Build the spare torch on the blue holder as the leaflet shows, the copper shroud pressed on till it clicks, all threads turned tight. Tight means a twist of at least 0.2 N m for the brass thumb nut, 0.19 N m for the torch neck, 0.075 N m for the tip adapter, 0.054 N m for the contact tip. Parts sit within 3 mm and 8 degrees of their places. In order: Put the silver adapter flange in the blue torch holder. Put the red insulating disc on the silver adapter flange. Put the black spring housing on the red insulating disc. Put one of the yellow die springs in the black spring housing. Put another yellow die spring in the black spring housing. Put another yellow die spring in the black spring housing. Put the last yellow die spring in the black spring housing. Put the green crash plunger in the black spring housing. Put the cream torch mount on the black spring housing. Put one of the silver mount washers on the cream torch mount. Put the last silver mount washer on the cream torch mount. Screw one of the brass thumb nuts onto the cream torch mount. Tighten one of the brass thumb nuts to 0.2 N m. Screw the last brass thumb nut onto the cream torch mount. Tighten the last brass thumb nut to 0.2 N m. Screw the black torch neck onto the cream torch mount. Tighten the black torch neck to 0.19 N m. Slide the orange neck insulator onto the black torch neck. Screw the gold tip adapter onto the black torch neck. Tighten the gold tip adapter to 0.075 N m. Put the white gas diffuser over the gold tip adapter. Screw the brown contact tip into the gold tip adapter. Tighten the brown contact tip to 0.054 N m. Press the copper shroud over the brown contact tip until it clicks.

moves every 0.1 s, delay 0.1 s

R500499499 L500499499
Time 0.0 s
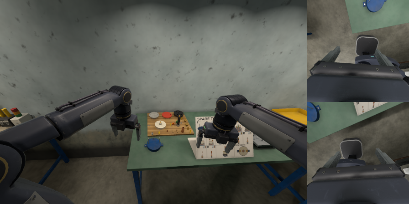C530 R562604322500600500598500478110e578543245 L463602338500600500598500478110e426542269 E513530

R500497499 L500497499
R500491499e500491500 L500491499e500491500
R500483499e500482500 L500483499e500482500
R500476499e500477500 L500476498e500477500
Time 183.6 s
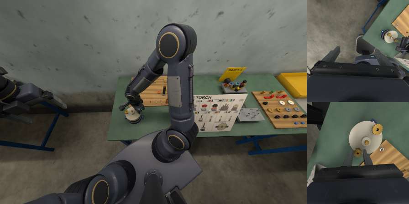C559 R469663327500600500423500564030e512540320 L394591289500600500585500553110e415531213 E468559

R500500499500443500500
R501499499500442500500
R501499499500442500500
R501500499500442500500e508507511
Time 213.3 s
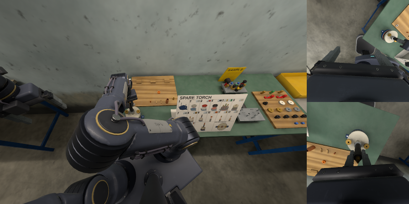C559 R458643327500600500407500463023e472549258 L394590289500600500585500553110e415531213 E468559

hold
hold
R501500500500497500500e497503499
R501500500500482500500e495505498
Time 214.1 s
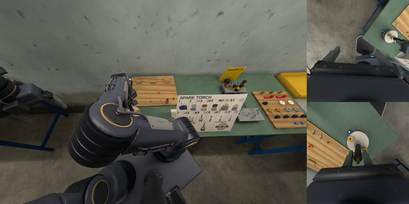C559 R459644327500600500440500420028e474547260 L394591289500600500585500553110e415531214 E468559

R501499499500442500500
R501499499500443500500
R501499499500442500500
R501499500500442500500
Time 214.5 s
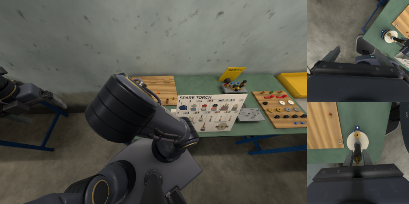C559 R458644326500600500520500402028e483539268 L394591289500600500585500553110e415531213 E468559

R501499500500443500500
R501499500500443500500
R501499499499441500500
R502500499499443500500
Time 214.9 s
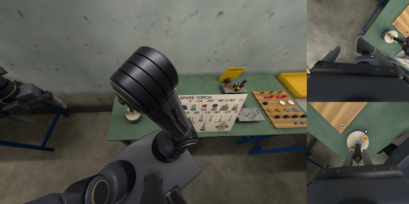C559 R458644327500600500587500450028e493533278 L394590289500600500585500553110e415531213 E468559

R501499500500442500500
R501499500500442500500
R501499499500443500500
R501500499500442500500
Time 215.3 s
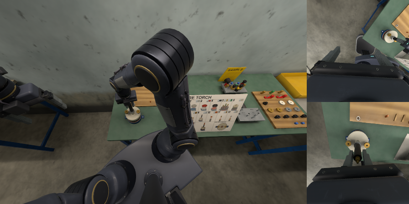C559 R458644327500600500594500533028e500531288 L394590289500600500585500553110e415531213 E468559

R501500499500443500500
R501499500500443500500e511500515
R501499500500442500500
R501500499500443500500
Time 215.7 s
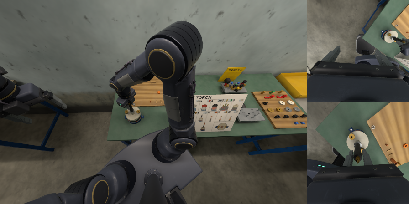C559 R458644327500600500539500592028e506531296 L394590289500600500585500553110e415531213 E468559

R501500499500442500500
R501499499500443500500
R501499499500442500500
R501499500500442500500e507503512
